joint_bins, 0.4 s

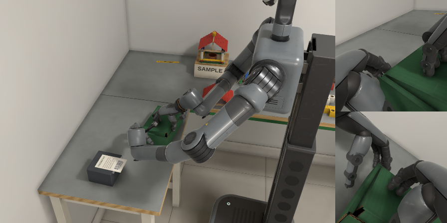R joints 26 18 -69 101 -12 -86 83, 480 44 91, 10 -2 -100, 99 -10 10, 69, tips 16 4 124, 27 88 125, 6 90 124, -16 84 121. L joints 36 45 -65 64 -47 34 132, 562 92 46, -24 -49 -84, -83 56 -8, 83, tips 17 4 124, 28 -95 125, 6 -97 125, -17 -97 121. Torso joints 753. Base. Camera 81 1265 1152, 24 -76 -61, -96 -30 -1

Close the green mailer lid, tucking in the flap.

128 125 134 126 144 126 122 216 129 126 128 129 133 128 128 132 129 127 135 128 128 128 128 128 128 128 128 218 128 128 128 128 127 128 128 128 128 128 128 128 128 128 128 128
